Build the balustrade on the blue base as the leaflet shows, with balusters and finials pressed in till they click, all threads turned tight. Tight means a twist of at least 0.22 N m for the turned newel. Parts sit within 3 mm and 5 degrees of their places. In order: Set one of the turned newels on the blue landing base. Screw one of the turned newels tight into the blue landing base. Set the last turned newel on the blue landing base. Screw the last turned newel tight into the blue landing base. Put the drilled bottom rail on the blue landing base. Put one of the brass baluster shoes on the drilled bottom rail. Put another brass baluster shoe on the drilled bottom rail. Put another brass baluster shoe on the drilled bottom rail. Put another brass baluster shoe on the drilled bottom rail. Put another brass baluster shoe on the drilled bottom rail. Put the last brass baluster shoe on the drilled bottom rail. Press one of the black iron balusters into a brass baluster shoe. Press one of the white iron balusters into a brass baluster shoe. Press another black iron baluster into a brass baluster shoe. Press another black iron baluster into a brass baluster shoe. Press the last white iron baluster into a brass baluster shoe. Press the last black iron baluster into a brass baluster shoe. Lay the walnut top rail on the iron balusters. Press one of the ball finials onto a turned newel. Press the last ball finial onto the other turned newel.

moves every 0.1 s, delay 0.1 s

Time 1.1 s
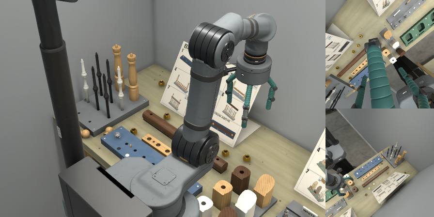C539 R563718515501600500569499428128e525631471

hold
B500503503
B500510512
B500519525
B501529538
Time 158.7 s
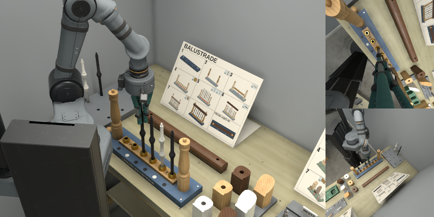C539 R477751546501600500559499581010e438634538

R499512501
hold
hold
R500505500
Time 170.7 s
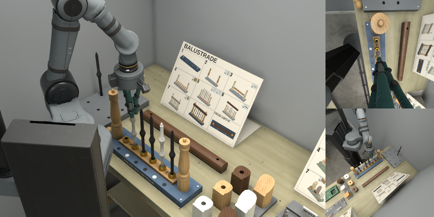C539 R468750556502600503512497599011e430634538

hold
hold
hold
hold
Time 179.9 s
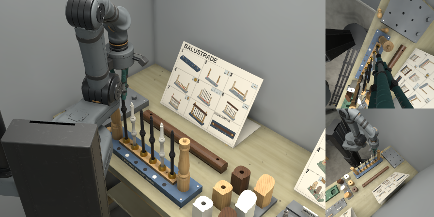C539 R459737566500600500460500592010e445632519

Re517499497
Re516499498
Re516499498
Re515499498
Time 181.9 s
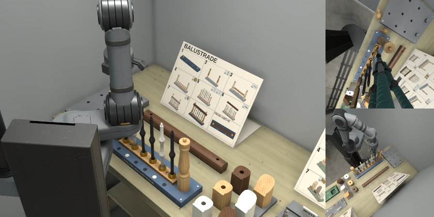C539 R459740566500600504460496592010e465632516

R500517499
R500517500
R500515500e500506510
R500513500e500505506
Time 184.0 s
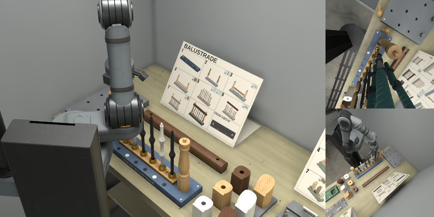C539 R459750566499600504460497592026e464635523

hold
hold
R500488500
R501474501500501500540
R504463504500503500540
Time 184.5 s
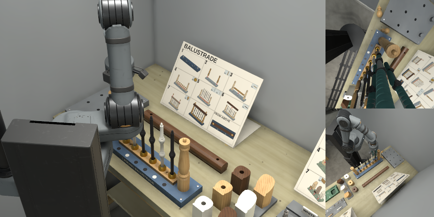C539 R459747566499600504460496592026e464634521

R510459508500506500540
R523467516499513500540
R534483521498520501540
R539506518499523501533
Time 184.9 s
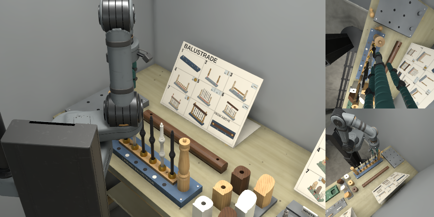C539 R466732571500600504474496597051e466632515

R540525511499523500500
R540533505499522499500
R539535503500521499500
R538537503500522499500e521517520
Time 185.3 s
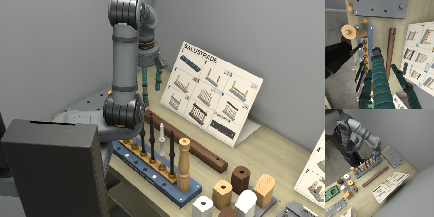C539 R483742575499600501507499600080e472636525

R538537503500522499500
R538537502500522500500
R538538502500522500500
R536540502500521499500
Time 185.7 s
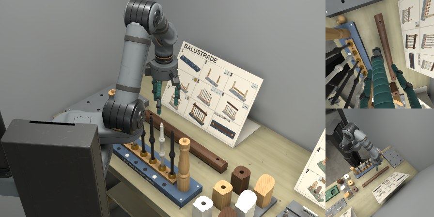C539 R499758576499600500539500592080e482644534

R533541501500521499500
R530539499500520499500
R526537498500518499500
R518531499500514499500
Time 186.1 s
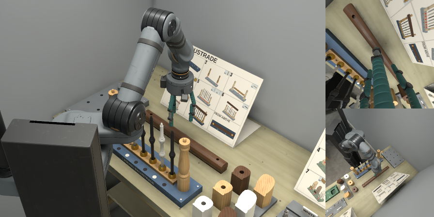C539 R514777576499600499567501575080e496658544

R511524499500509499500
R506518499501504499500
R502514499501502499500
R500508499
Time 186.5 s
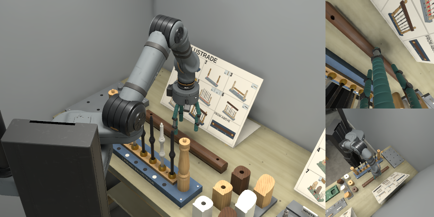C539 R517785576500600500573501568080e499663547

hold
R500500501
hold
hold
hold
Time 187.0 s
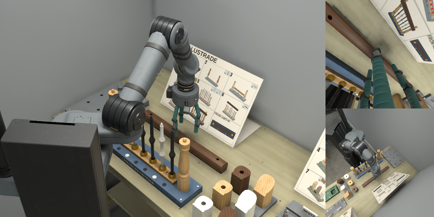C539 R517786576500600500573500568080e499664547

hold
R500508500
R500515500500499500500
R501519500
R501519500
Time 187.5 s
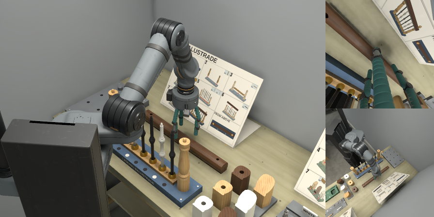C539 R517792576500600500573500569080e501668549

R500518500
R500517500500500500468
R501515500
R501511500
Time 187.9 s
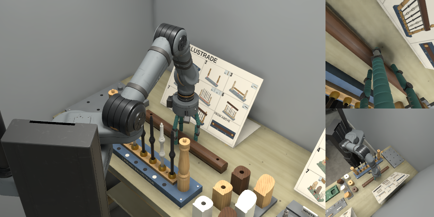C539 R517798576500600499573501569078e502673551

R500506500e500506499
R500502500e499503497
hold
hold
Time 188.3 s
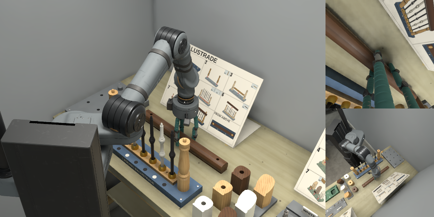C539 R518801576500600500573500569060e502676552

hold
hold
R500487500
R499472499
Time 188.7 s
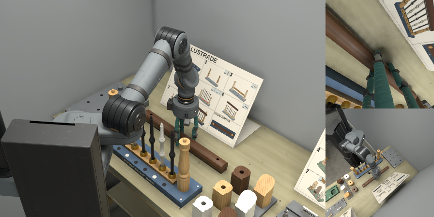C539 R518800576500600499573501569060e502676552

R494459495
R489451490
R485450486
R483451484
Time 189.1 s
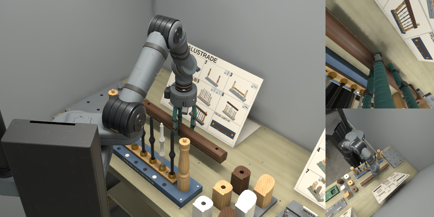C539 R514779572500600500573499569059e496658542

R482453483
R482452483
R481452483
R481452483
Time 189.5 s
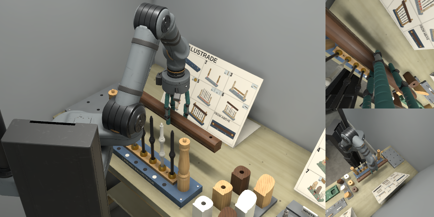C539 R507762566500600500573499569059e489647532

R481452483
R480453482
R479454481
R477458479
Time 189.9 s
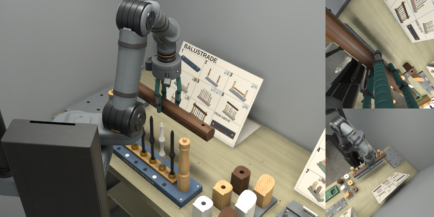C539 R499741558501600500573499569059e478636516

R474467476
R471478474
R475489477
R481497483
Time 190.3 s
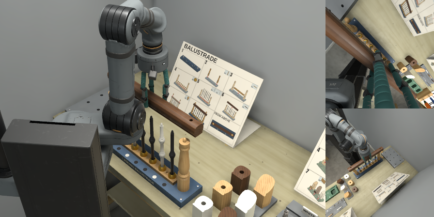C539 R486729546501600500573499568059e468631496

R490505491
R496508496
R498505499
R499501500
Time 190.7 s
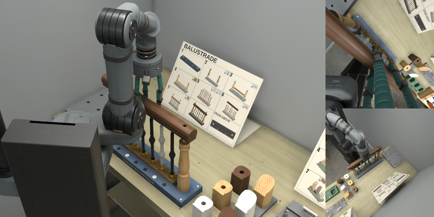C539 R483731544500600500573500569059e467631494

hold
hold
hold
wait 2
R501502500
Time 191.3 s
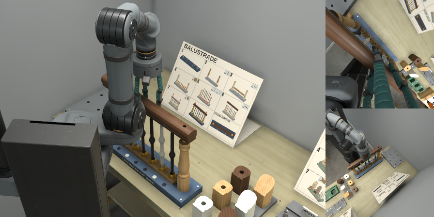C539 R483732544500600500573500569059e467631494

R502506500
R501507500
R500506500
R500505500
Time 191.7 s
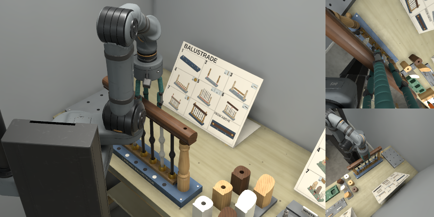C539 R484734544500600500573500569059e468631496

R500505500
R500505500
R500504500
R500502500
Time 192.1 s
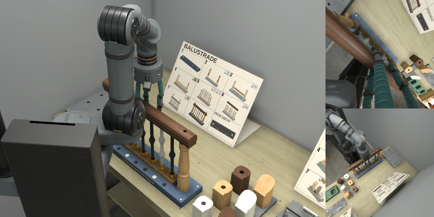C539 R484737544500600500573500569059e468631497

hold
hold
R500499500
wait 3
R500500500500500500514
R500501500
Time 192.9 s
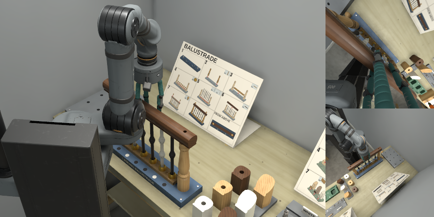C539 R484737544500600500573500569059e468631498

hold
hold
hold
hold
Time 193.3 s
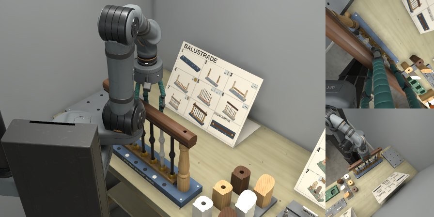C539 R484737544500600500573500569073e469631498

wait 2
R500487500
R498473502500500500479
R491467511
R481467521500499500500
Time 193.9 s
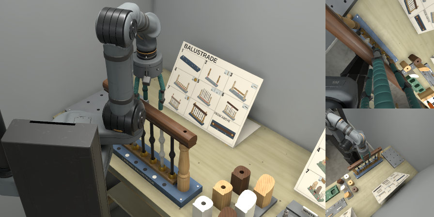C539 R483730545500600500573500568072e467631495

R472475532
R465483538500500501500
R460489536501500501500
R456492530
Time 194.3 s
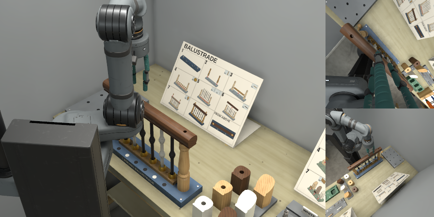C539 R468719561500600501572500569052e466631503

R451496521501500501500
R448500515
R447504510501500501500
R448508507502500501500
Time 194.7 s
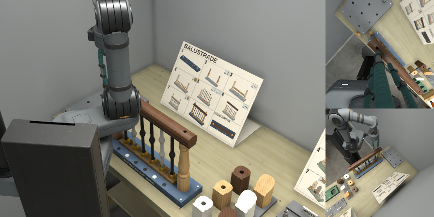C539 R449719568499600502573499569052e464631510

R451517505
R456526506501500502500
R466537509501500502500
R476546510
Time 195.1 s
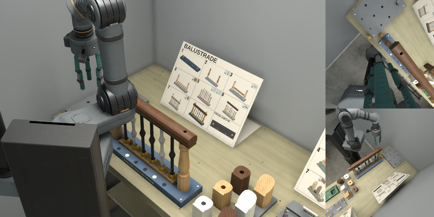C539 R429727571499600504573499569052e459631520

R484551510502500502500e480509529
R490552510
R493552509
R492553510502500502500
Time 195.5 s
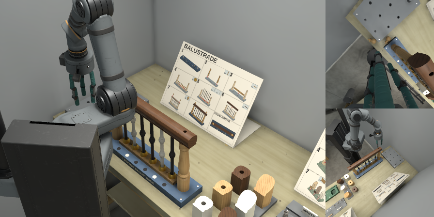C539 R422749575498600505572499569052e449635534

R492553511
R493552510
R494550510502499501500
R494547509
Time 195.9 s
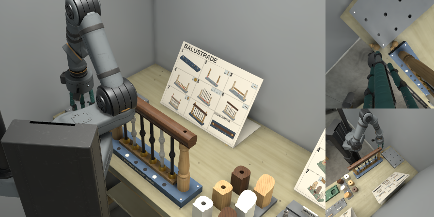C539 R418772580496600505572499569052e437645551

R496538507502500501500
R497529505
R499521503
R500515502
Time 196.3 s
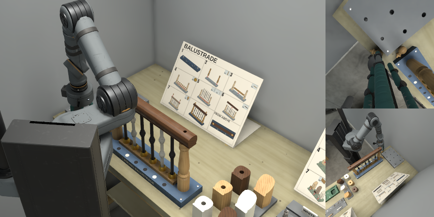C539 R415788583496600507572498569052e429657562

R501508501
hold
hold
hold
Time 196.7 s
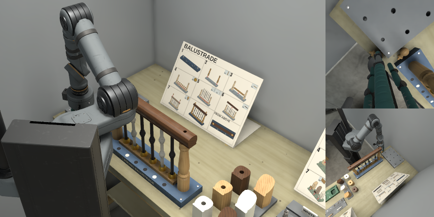C539 R415791583495600507572498569052e428661564

R500500500
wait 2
R498507501
R497513503e492509512
R497513503
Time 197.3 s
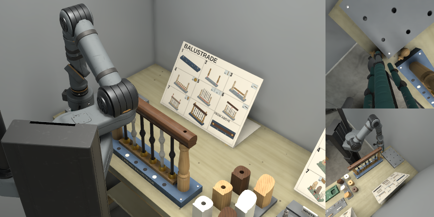C539 R415793583495600507572498569052e427662564

R498511502500500500500
R500510500
R500509500
R499509501
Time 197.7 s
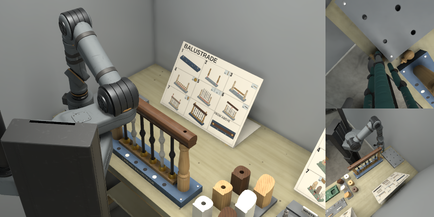C539 R414797584495600507572498569052e425666567

R499508501500500500467
hold
R500502500
hold
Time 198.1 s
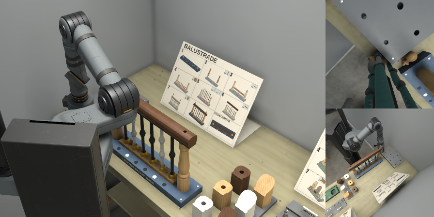C539 R414800584495600507572498569043e425670567

hold
hold
hold
hold
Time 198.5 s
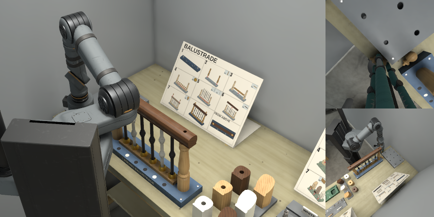C539 R414800584495600507572498569034e425670567

hold
hold
hold
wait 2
R500500500
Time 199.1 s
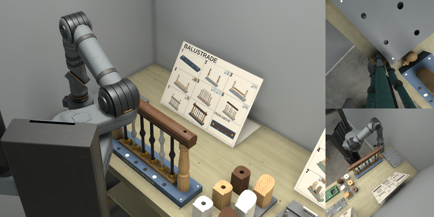C539 R414800584495600507572498569033e425670567

hold
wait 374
R500488500
R500476500
R500469500
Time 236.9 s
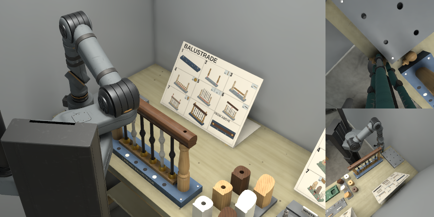C539 R414798584495600507572498569033e426668567

R500466500499500499500
R502462501499499494500
R506459502498498489500
R510456504498497482500
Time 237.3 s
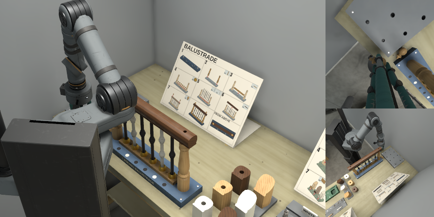C539 R414783584498600507572497570033e428655562

R512452506498496477500
R514448507498495473500e475480495
R515447505498495472500e471485499
R516448503497496471500e473493499
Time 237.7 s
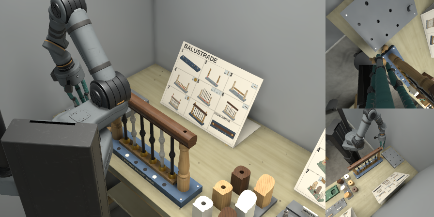C539 R420763586527596504564479574033e423645557

R518447501497496471500
R520448498496496472500
R520448496496496472500
R521448495495496471500
